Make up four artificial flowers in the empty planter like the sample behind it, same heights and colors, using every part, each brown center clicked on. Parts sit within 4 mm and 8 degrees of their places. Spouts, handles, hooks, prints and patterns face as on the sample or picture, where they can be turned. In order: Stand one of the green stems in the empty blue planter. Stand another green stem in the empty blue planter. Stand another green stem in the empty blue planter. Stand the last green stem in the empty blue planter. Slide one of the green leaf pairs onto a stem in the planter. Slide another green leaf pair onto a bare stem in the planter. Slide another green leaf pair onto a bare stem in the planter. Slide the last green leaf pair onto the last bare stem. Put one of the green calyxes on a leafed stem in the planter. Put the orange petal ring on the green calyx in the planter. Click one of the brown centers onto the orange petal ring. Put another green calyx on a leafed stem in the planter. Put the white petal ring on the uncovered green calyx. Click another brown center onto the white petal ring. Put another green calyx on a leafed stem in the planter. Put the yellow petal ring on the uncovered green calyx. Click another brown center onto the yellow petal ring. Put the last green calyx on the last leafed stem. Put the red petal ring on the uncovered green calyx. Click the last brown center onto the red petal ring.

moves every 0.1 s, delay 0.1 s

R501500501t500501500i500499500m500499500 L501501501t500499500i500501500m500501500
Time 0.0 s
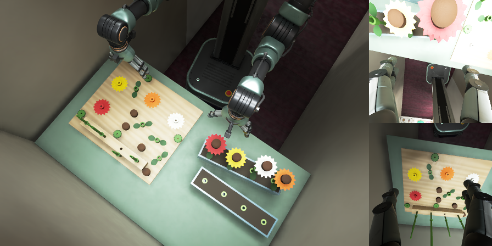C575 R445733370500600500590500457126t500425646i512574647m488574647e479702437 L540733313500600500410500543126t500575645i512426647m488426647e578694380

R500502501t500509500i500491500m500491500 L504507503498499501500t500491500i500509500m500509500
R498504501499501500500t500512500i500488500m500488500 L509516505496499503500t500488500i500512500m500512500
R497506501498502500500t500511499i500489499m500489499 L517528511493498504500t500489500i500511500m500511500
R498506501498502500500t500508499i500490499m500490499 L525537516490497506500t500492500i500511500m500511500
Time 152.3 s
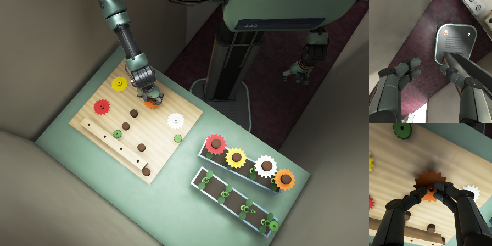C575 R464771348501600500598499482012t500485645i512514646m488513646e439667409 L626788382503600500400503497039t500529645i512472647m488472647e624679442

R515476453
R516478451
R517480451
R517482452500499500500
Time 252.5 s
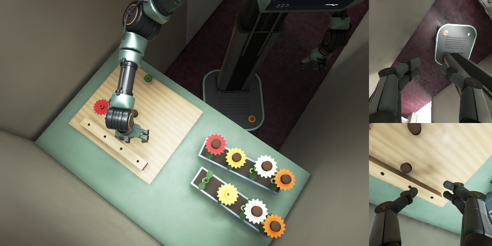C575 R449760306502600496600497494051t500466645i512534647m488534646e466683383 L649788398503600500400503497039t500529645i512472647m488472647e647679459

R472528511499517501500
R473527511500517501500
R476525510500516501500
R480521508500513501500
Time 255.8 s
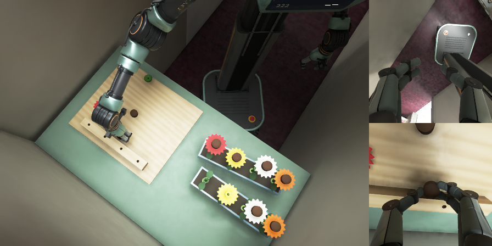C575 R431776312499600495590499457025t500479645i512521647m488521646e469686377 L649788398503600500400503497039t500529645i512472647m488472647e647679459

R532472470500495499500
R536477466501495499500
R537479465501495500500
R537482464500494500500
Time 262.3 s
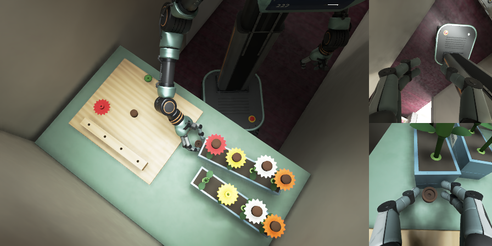C575 R514782305558565450449481416041t500470645i512529647m488529647e491703400 L649788398503600500400503497039t500529645i512472647m488472647e647679459

hold
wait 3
R501505500
R501509500
R501510500
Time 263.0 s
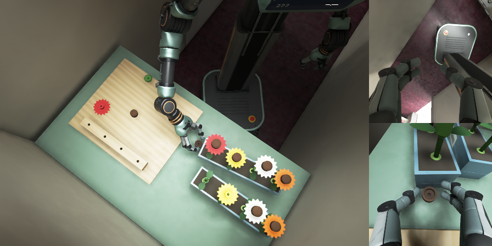C575 R514783305558565450449481416041t500470645i512529647m488529647e491703400 L649788398503600500400503497039t500529645i512472647m488472647e647679459

R500508500
R500505500
hold
hold
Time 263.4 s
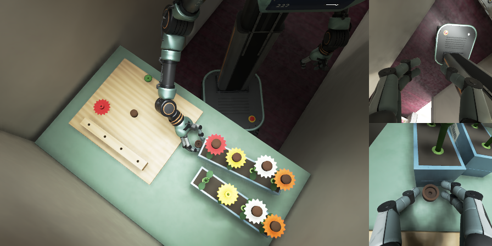C575 R514786305558565450449481416041t500470645i512529647m488529647e493704398 L649788398503600500400503497039t500529645i512472647m488472647e647679459

R500501500
Rt500504500i500495500m500496500
Rt500505500m500495500
Rt500505500i500495500m500495500
Rt500505500i500495500m500495500
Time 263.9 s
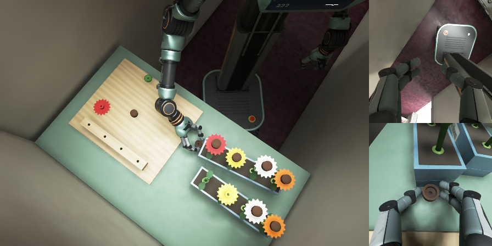C575 R514786305558565450449481416034t500474645i512525647m488525647e493704398 L649788398503600500400503497039t500529645i512472647m488472647e647679459

Rt500505500i500495500m500495500
Rt500502500i500498500m500499500
Rt500504499i500497499m500496499
Rt500504498
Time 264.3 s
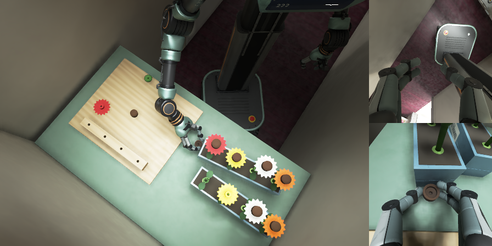C575 R514786305558565450449481416028t500477646i512520647m488523647e493704398 L649788398503600500400503497039t500529645i512472647m488472647e647679459

Rt500506498i500496499m500494498
hold
Rm500493498
hold
Rt500504499
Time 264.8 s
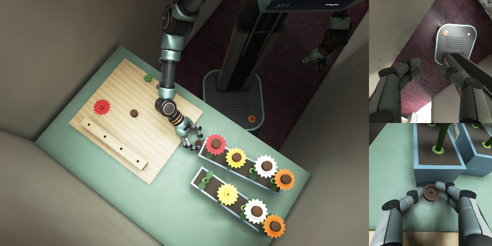C575 R514786305558565450449481416024t500478645i512517646m488523647e493704398 L649788398503600500400503497039t500529645i512472647m488472647e647679459

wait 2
R500494500500499501500
R499488501501497503500
R495490503503494508500
R493493504504490512500
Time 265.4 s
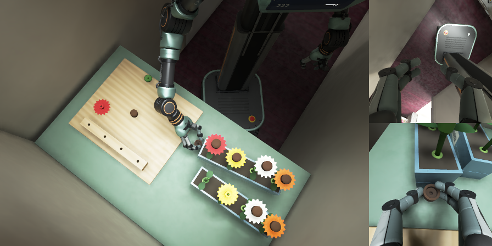C575 R514783305557567453452480414024t500478645i512516646m488523647e491703400 L649788398503600500400503497039t500529645i512472647m488472647e647679459

R492495505504489514500
R493496505504488515500
R493497505503488515500
R492497505502488515500
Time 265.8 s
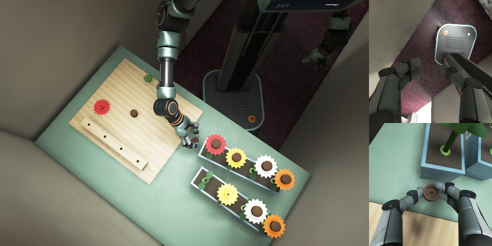C575 R510781308548580466472477407024t500478645i512516646m488523647e489702400 L649788398503600500400503497039t500529645i512472647m488472647e647679459

R492497506502488515500
R493497506502489515500
R493498506501489515500
R493499506500488515500
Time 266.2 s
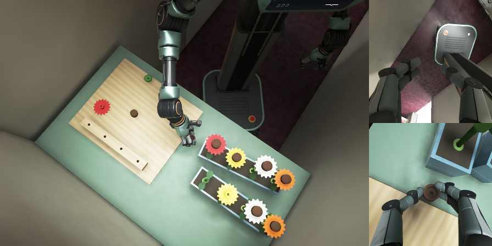C575 R507779310534590475493475403024t500478645i512516646m488523647e488701400 L649788398503600500400503497039t500529645i512472647m488472647e647679459

R493499507499488516500
R494499507498488516500
R494499507498489515500
R493499507498488515500
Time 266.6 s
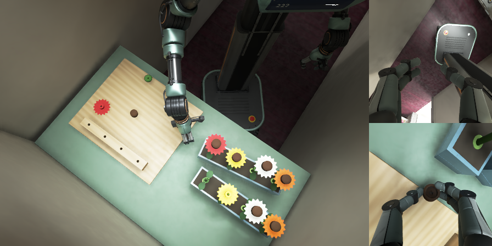C575 R503778313517596477516474405024t500478645i512516646m488523647e491702402 L649788398503600500400503497039t500529645i512472647m488472647e647679459

R493500507497488515500
R494501507496488515500
R493501507495489515500
R493502508494489515500
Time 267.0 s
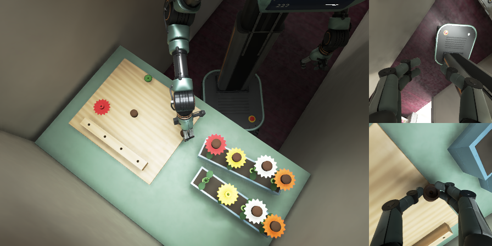C575 R500778316501597474537476410024t500478645i512516646m488523647e494703407 L649788398503600500400503497039t500529645i512472647m488472647e647679459

R493502508494489514500
R494503507494488513500
R494503507493488513500
R493504508492489513500
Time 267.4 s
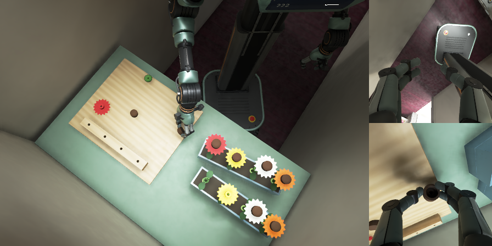C575 R496778319487592464557477421024t500478645i512516646m488523647e498703414 L649788398503600500400503497039t500529645i512472647m488472647e647679459

R493504508491489513500
R493504508491488513500
R493505507491488513500
R493506507490489512500
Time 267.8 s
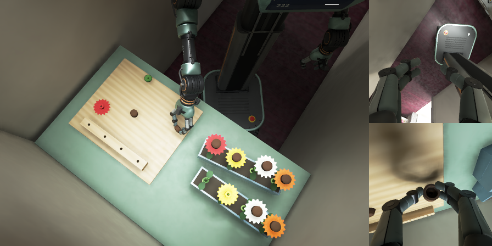C575 R493779322478584450573480434024t500478645i512516646m488523647e501701423 L649788398503600500400503497039t500529645i512472647m488472647e647679459

R494506507490490511500
R494505506491490509500
R496504504494493506500
R498503502496496504500
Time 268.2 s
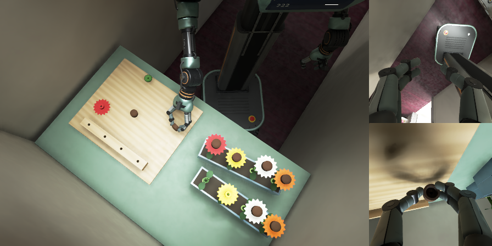C575 R490781324475573436584484449024t500478645i512516646m488523647e502698429 L649788398503600500400503497039t500529645i512472647m488472647e647679459

hold
R500501500
R500501501500500500500
hold
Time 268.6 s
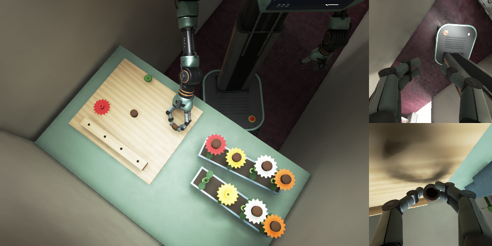C575 R490781324474570434586485451024t500478645i512516646m488523647e503698429 L649788398503600500400503497039t500529645i512472647m488472647e647679459

hold
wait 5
R500505499
R499509499
R500509499
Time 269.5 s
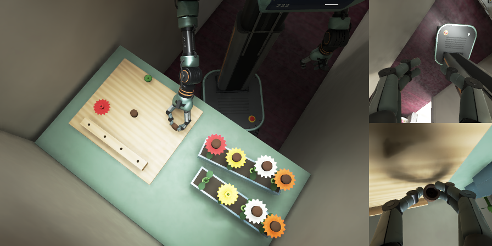C575 R490782324474570434586485451024t500478645i512516646m488523647e503698429 L649788398503600500400503497039t500529645i512472647m488472647e647679459

R500506499
R500504499
R500502500
hold
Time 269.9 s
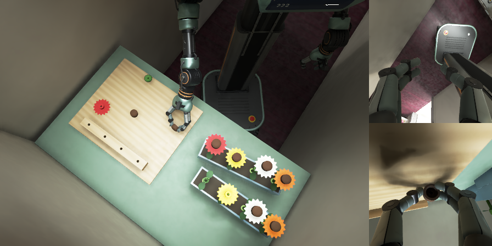C575 R490784324475570433586484451024t500478645i512516645m488523647e503699428 L649788398503600500400503497039t500529645i512472647m488472647e647679459

Rt500503500i500501500
Rt500502500m500495499
Rt500501500m500498500
Rt500500499m500501500
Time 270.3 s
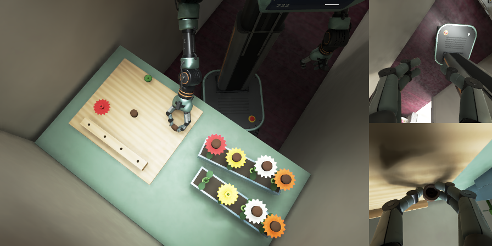C575 R490784324475570433586484451025t500478646i512516645m488523647e503699428 L649788398503600500400503497039t500529645i512472647m488472647e647679459

Rt500498499i500502500m500502500
Rt500497499i500504500m500504499
Rt500496500i500505501m500504500
Rt500495500i500512501m500504500
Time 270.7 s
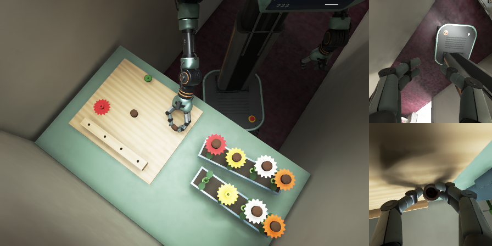C575 R490784324474570434586485451028t500476645i512518645m488525647e503699428 L649788398503600500400503497039t500529645i512472647m488472647e647679459

Rt500495501i500513501
Rt500495501i500509501
Rt500495501i500503501
Rt500495501i500499500
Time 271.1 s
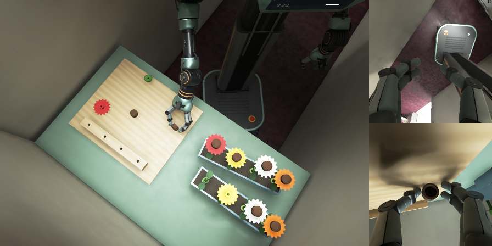C575 R490784324474570434586485451039t500472645i512530646m488529647e504699428 L649788398503600500400503497039t500529645i512472647m488472647e647679459

Rt500495501
Ri500499500
hold
Rt500496501
R499501500
R500493500
R499486500501500499500
R499486498505501496500t500501500
